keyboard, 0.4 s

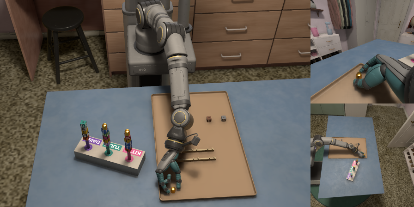R 57 994 609, 31 71 -63, -89 -1 -45, 13, tips 13 21 105, 12 58 106, 6 37 63. Base. Camera 1852, 0 71 70, 100 0 0

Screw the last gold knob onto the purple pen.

> x7 thumb 0 5 0 index 1 -7 0
